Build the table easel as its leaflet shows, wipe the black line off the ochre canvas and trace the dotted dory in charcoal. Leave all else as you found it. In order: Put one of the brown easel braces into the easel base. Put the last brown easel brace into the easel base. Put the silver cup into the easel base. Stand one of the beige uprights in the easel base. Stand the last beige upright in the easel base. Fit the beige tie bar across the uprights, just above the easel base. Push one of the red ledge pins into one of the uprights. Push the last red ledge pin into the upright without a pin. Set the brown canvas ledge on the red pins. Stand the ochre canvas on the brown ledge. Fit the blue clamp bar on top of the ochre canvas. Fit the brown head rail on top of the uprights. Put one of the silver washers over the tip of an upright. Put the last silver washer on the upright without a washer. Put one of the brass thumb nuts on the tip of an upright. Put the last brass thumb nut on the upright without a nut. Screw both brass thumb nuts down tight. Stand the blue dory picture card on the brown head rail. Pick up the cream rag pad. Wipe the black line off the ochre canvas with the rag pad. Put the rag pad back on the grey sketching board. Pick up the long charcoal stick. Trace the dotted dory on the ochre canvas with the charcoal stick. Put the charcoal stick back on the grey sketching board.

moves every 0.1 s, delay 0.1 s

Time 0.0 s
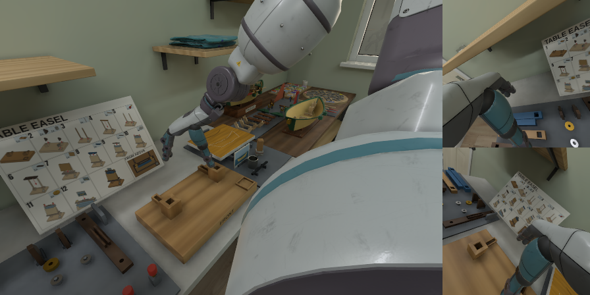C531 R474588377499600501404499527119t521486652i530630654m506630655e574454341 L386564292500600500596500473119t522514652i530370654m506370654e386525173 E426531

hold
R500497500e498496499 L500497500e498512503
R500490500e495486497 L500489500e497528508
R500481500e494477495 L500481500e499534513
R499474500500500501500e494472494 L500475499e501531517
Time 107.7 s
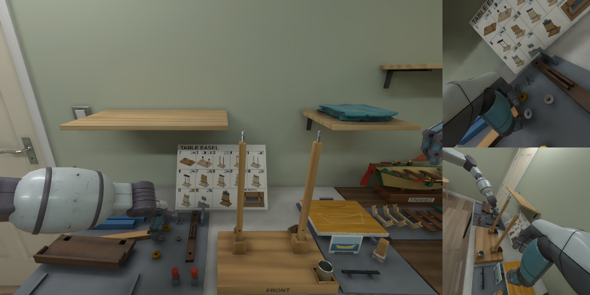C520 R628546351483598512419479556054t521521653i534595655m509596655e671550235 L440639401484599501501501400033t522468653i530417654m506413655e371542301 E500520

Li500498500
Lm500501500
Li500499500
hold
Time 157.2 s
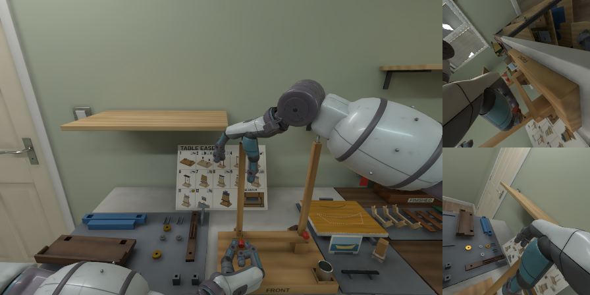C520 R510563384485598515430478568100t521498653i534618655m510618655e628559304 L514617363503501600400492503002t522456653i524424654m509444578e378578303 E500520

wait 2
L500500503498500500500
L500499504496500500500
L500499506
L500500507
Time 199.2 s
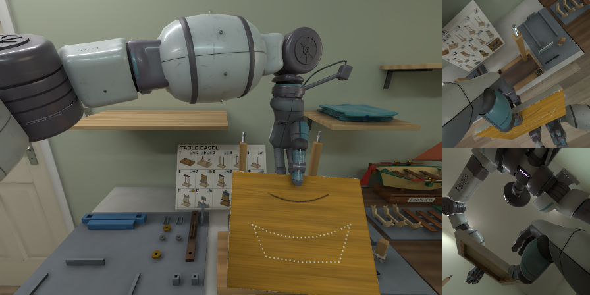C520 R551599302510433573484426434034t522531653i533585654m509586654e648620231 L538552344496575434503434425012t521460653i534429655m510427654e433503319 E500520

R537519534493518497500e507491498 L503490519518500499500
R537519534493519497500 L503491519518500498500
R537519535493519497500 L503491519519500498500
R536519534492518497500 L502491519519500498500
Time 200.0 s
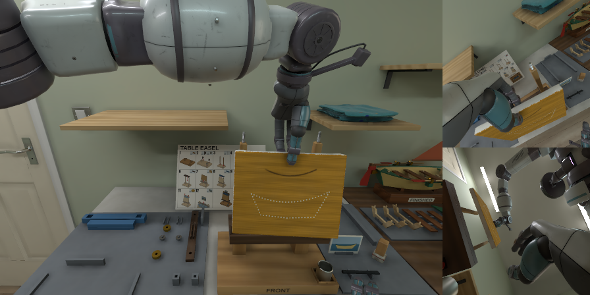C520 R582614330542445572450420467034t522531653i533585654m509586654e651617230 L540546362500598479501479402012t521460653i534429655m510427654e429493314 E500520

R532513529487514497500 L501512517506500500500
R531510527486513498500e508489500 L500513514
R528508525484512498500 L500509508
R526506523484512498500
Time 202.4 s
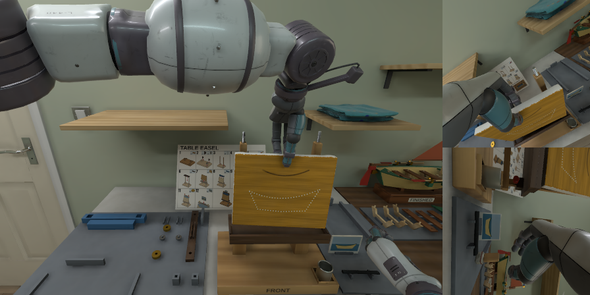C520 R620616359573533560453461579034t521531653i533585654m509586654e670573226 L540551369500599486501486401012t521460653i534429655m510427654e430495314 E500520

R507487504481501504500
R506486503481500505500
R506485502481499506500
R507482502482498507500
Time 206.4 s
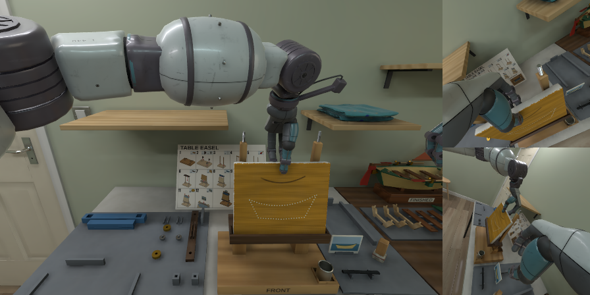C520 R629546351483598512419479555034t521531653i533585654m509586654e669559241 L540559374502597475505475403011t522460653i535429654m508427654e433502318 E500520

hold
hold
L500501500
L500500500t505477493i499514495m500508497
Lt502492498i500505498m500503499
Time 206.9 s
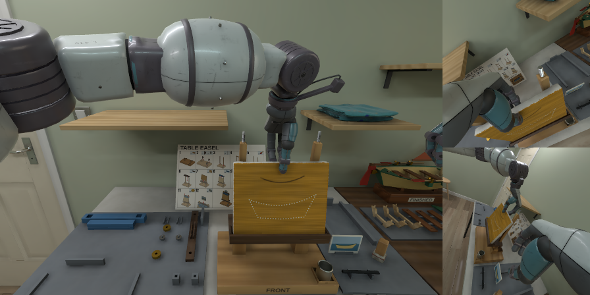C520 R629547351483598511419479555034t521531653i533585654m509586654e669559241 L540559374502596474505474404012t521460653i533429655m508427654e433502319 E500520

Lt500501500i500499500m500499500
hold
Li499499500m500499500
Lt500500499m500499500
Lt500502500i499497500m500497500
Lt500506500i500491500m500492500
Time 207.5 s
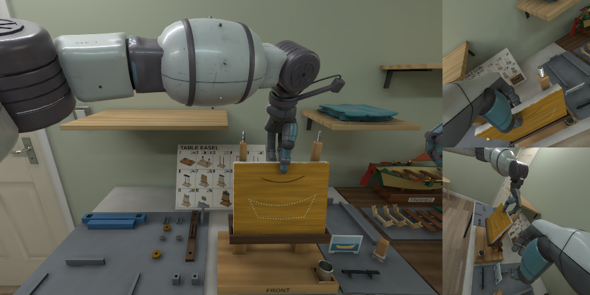C520 R629546351483598511419479555034t521531653i533585654m509586654e669559241 L540559374501596474505474404016t521462653i532426655m508425654e433502318 E500520

Lt501509500i501487499m500489500
Lt501507500i501490500
Li501495500
Lm501499500
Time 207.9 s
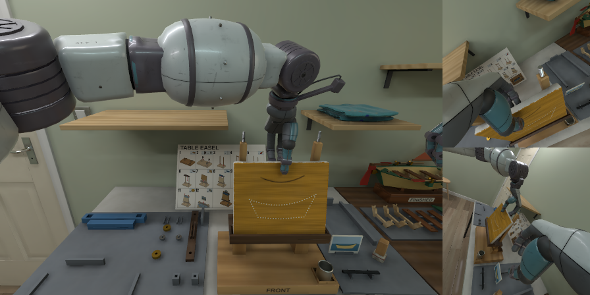C520 R629546351483598511419479555034t521531653i533585654m509586654e669559241 L540559374501596474505474404036t521470653i533414654m508414654e433502318 E500520

hold
hold
Lt500499500
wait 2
L499488503e502492497
L498476506t500502500i500498500m500498500e502488495
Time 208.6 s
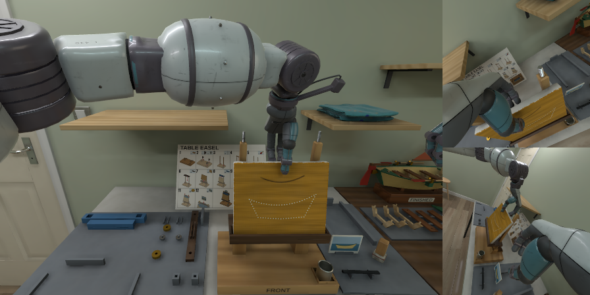C520 R629547351483598511419479555034t521531653i533585654m509586654e669559241 L540558374501596474505473404036t521470653i533414655m509414654e433501318 E500520

L494467508501500500500t500505500i500495500m500494500e501486494
L488467509501501500500t500509500i500491500m500491500e496488494
L477462511502502501500t500511500i500489500m500489500e489485491
L469459512502502502500t500510500i500491500m500491500
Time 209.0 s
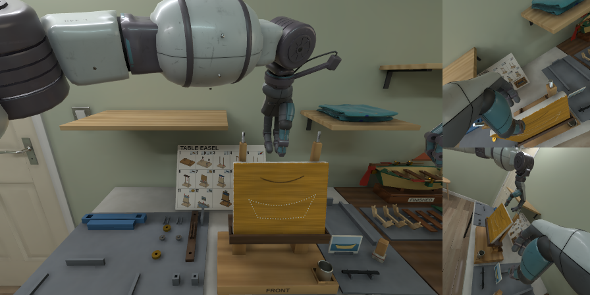C520 R629547352483598512419479555034t521531653i533585654m509586654e669559241 L535544378501597475504475403052t521478653i533406655m509406654e431496315 E500520

L464457511503502502500i500494500
L464457511
L465457512502502502500e484485488
L465458512502502502500e487484488
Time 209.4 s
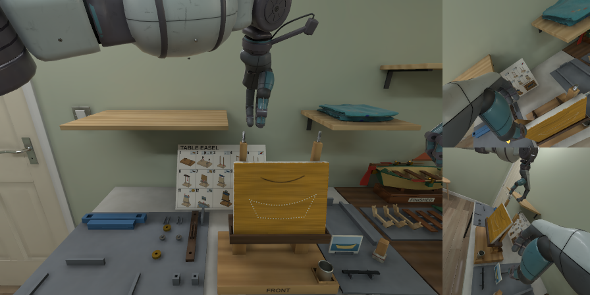C520 R629547352483598512419479555034t521531653i533585654m509586654e669559241 L520526383498598478502478402064t521484653i533400655m509400654e425490311 E500520

L464459512503502502500e486485488
L462462511503502502500e484489489
L458467511503502502500e481492489
L453475512504502501500e474496489
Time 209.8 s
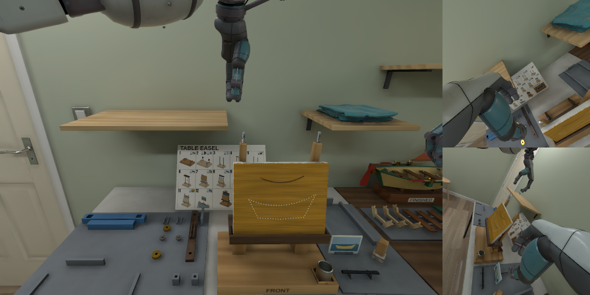C520 R629547352483598512419479555034t521531653i533585654m509586654e669559241 L504510388495598482500482402064t521484653i533400655m509400654e418485306 E500520

L450490512504501501500e466503489
L448504510505501500500e459509490
L451521508505500499500e454516490
L456532505504500499500e453521490
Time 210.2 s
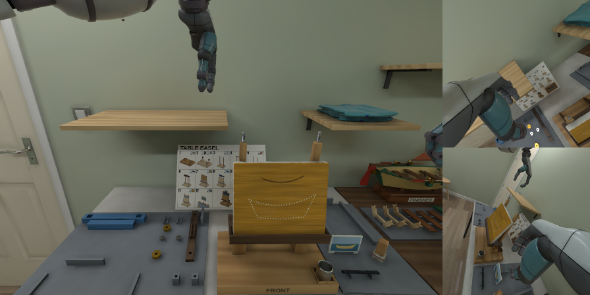C520 R629547351483598512419479555034t521531653i533585654m509586654e669559241 L484510392495599489498489401064t521484653i533400655m509400654e401488302 E500520

L464541503503500498500e457524491
L469546501503500498500e460526491
L472549500503499498500e462528491
L473549500503499498500e464528490
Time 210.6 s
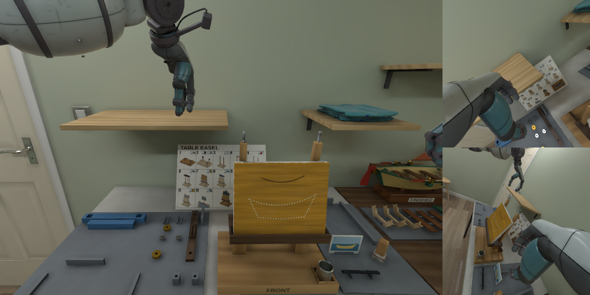C520 R629547351483598512419479555034t521531653i533585654m509586654e669559241 L470529393498600494498494400064t521484653i533400655m509400654e384499298 E500520

L473550500503499497500e466528489
L473551500503500497500e468528488
L473550500503500498500e470529488
L473549500502499498500e473528488
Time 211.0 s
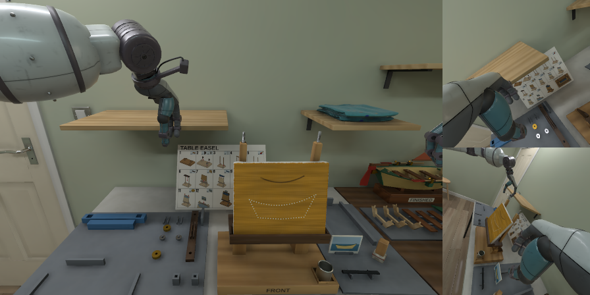C520 R629547352483598512419479555034t521531653i533585654m509586654e669559241 L459549393501600499499499400064t521484653i533400655m509400654e371511293 E500520

L472549501502499498500e475526487
L471549503502499498500e476526486
L469548504502500499500e478527487
L468548505502500499500e480526487
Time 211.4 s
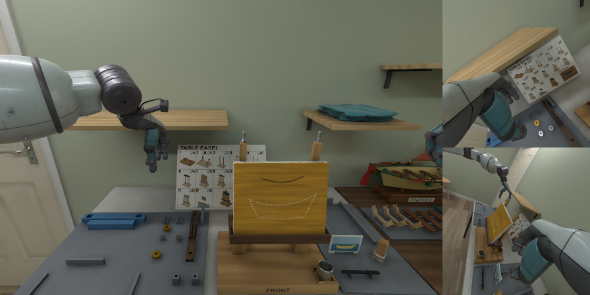C520 R629547352483598512419479555034t521531653i533585654m509586654e669559241 L448569395503600502500502400064t521484653i533400655m509400654e361522287 E500520

L467546507e482524487
L467546508501499499500e484524488
L466544510e487521490
L465543510501500500500e488518489
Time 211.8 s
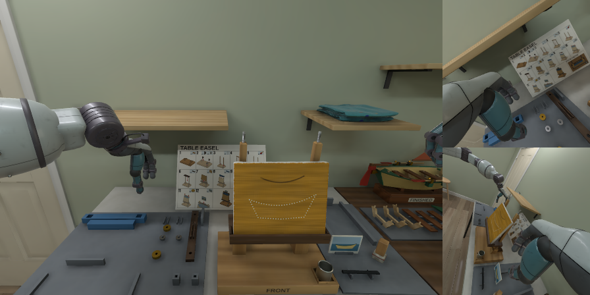C520 R629547352483598512419479555034t521531653i533585654m509586654e669559241 L434589398505600503501503400064t521484653i533400655m509400654e355531283 E500520

Re500501500 L463542511
L462541513
L463537516
L461540515499500501500
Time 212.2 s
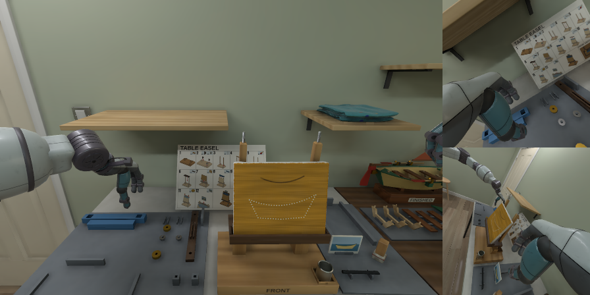C520 R629547352483598512419479555034t521531653i533585654m509586654e669559241 L419605404505600504500504400064t521484653i533400655m509400654e352538280 E500520

L461537517499500502500
L461535519499500502500
L461534519499500502500e504510506
L462531519499500502500
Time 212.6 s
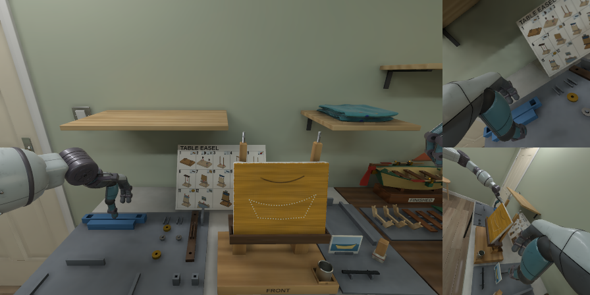C520 R629547352483598512419479555034t521531653i533585654m509586654e669559241 L403620411503600501500501400064t521484653i533400655m509400654e352544281 E500520

L468524516499500502500
L477517512
L488509507
L496503502501499501500
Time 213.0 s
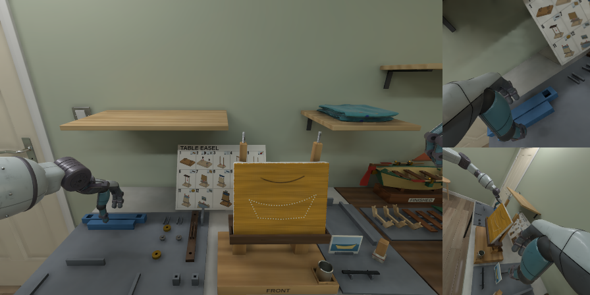C520 R629547352483598511419479555034t521531653i533585654m509586654e669559241 L392628416501600500500500400064t521484653i533400655m509400654e354548284 E500520

L500499500
L500499499500500501500
hold
hold
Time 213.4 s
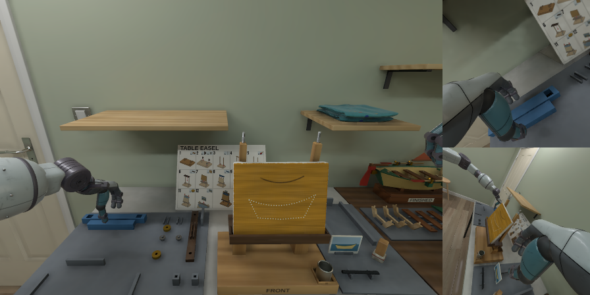C520 R629547352483598512419479555034t521531653i533585654m509586654e669559241 L392628416500600500500500400064t521484653i533400655m509400654e354548284 E500520

hold
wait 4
L500509501500500499500
L500516501500499498500
L500520501
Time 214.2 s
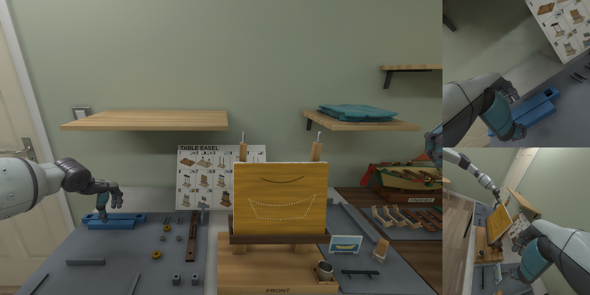C520 R629547352483598512419479555034t521531653i533585654m509586654e669559241 L392630416501600500500500400064t521484653i533400655m509400654e354549285 E500520

L500517501
L501516500
L501514499e502501502
L500508500e501500501
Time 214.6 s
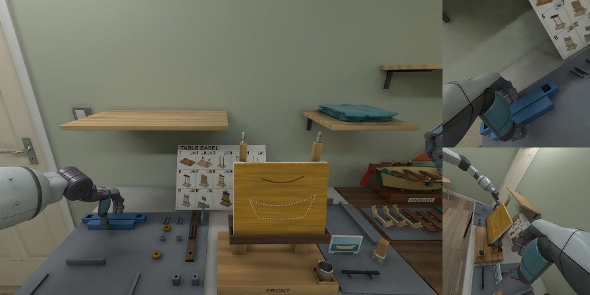C520 R629547352483598511419479555034t521531653i533585654m509586654e669559241 L392637416502600500501500400064t521484653i533400655m509400654e355552285 E500520

hold
hold
Lt500496500i500502500m500501500
Lt500493500i500505500m500505500
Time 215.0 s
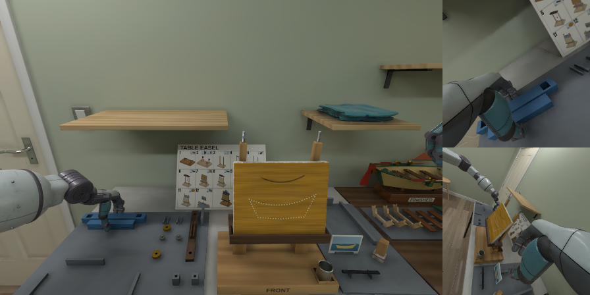C520 R629546351483598511419479555034t521531653i533585654m509586654e669559241 L392638416502600501501501400064t521484653i533400655m509400654e355551285 E500520

hold
Lt500495500i500505500m500505500
Lt500496500i500499500m500499500
Lt500496500i500502500m500502500
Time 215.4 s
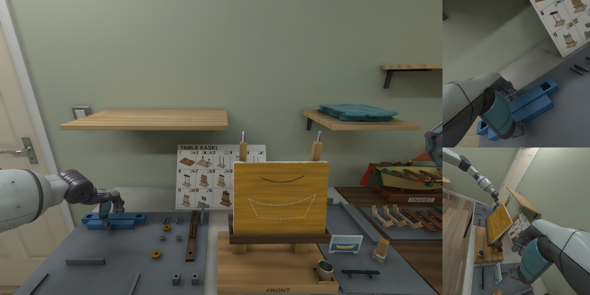C520 R629547351483598511419479555034t521531653i533585654m509586654e669559241 L392638416502600501501500400054t521478653i533404655m509404654e355551285 E500520

Lt501482497i500509499m499508498
Lt502471493i499516497m499516496
Lt503467491i499518497m499517495
Lt503466490i498519496m499518495
Lm499518495
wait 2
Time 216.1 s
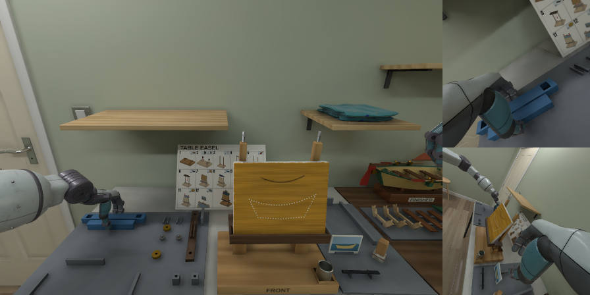C520 R629547351483598511419479555034t521531653i533585654m509586654e669559241 L392638416502600501501501400049t521475653i533406654m509406654e355551285 E500520

L500488500
L501477500
L503469499
L506468496e496485494
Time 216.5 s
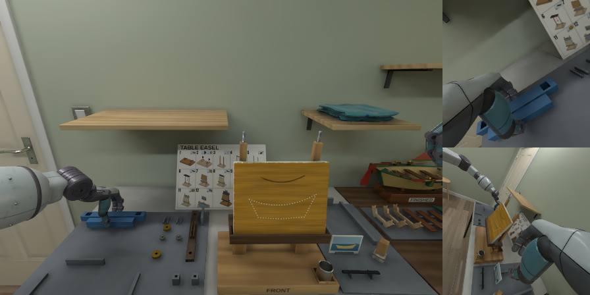C520 R629547351483598511419479555034t521531653i533585654m509586654e669559241 L393632416502600501501501400049t521475653i533406654m509406654e354549284 E500520

L513465492499500500500e496483494
L520463487498501500500e496482494
L528461482497501500500e496482493
R500500500 L532458480497501499500e497483495
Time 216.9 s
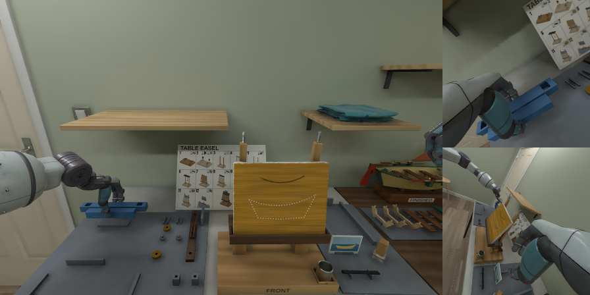C520 R629547351483598511419479555034t521531653i533585654m509586654e669559241 L399619412502600499500499400049t521475653i533406654m509406654e353542282 E500520

Re500499500 L535457479497501499500e498482497
L534460477496501500500e501483498
L535457479496501500500e503480500
L535459478496501499500e503481500
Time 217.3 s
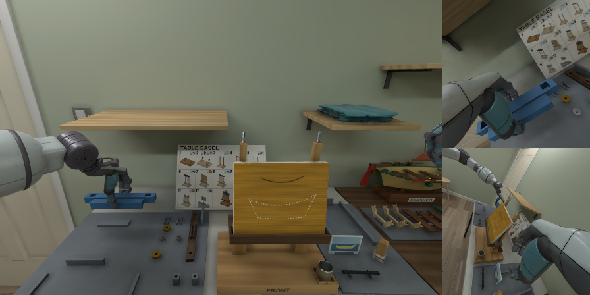C520 R629547352483598512419479555034t521531653i533585654m509586654e669559241 L412602403502600495499495400049t521475653i533406654m509406654e352535280 E500520

L536459478496501499500e504482501
L536458479e506481503
L537460479498501500500e507482504
L538460480498502499500e509482506
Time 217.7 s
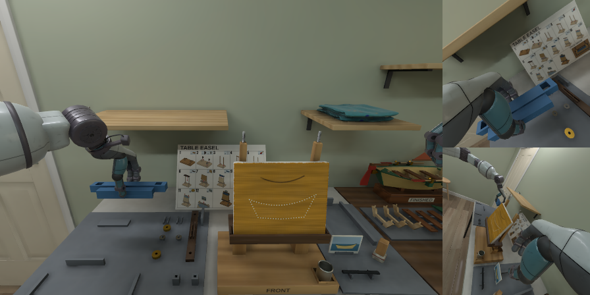C520 R628547351483598511419479555034t521531653i533585654m509586654e669559241 L427585394503600492498492400049t521475653i533406654m509406654e354527281 E500520

L539460481e510480506
L539461481499502499500e512478507
L540461481
L540461481500502499500
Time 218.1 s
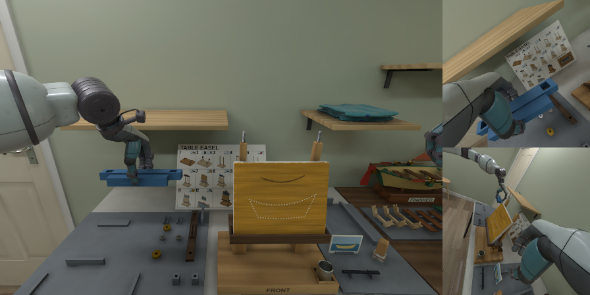C520 R628547352483598511419479555034t521531653i533585654m509586654e669559241 L443569386503599490495491401049t521475653i533406654m509406654e358519283 E500520

L541463482501503499500
L542464483502503499500e516478508
L543464483502502499500
L543464483502502499500
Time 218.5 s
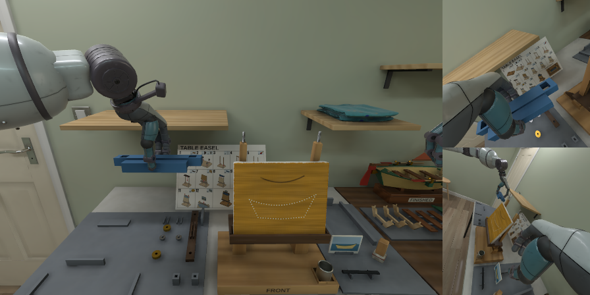C520 R628547352483598511419479555034t521531653i533585654m509586654e669559241 L460554378504600493492493401049t521475653i533406654m509406654e365511287 E500520

L544465483503503499500
L544465484503503499500e522477509
L544465485503503499500e523475508
L545465486503503499500e526475509
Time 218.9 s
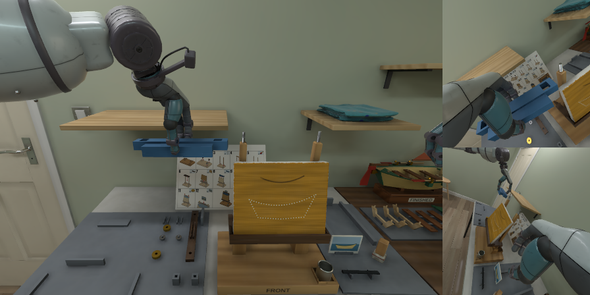C520 R628547352483598511419480555034t521531653i533585654m509586654e669559241 L478540372505600496488497401049t521475653i533406654m509406654e374502291 E500520

L547469488503501499500e530477511
L549472492503500500500
L552476497502499500500e542489523
L554479501501497501500e548491526
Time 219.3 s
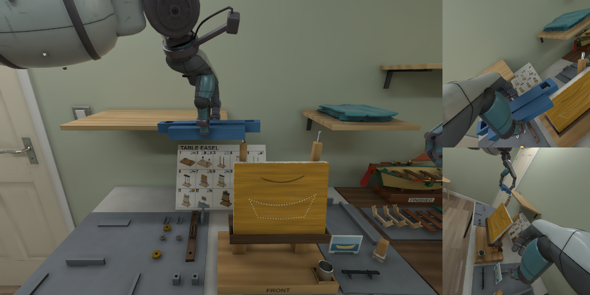C520 R628547352483598511419480555034t521531653i533585654m509586654e669559241 L497527368505600501487501401049t521475653i533406654m509406654e388493297 E500520

L556486506500495501500e554487523
L557489509501495501500e558481517
L557492511501494502500e561483515
L555492512500493502500e563486513
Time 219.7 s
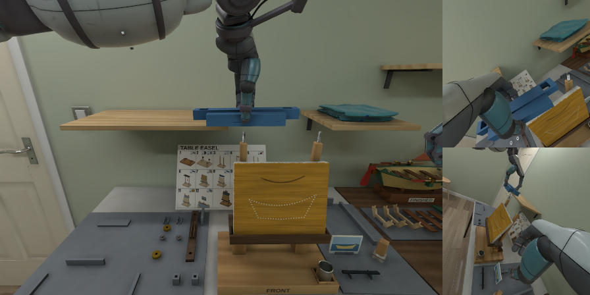C520 R628547352483598511419480555034t521531653i533585654m509586654e669559241 L520522370503600501493501400049t521475653i533406654m509406654e412488306 E500520

L549496512500493502500t502466490m500518495e558490510
L541502511501495501500e548494507
L525511507501497501500
L509516503
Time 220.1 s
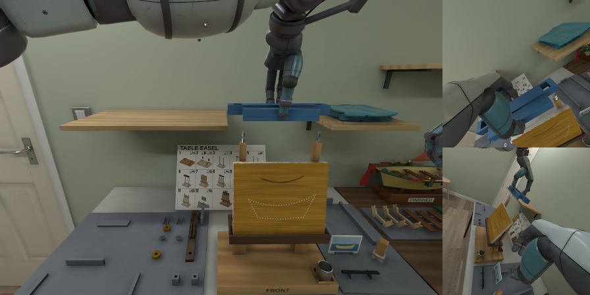C520 R628547352483598511419480555034t521531653i533585654m509586654e669559241 L539521375500600501502501400049t521475653i533406654m509406654e432485309 E500520

L500512501
hold
hold
hold
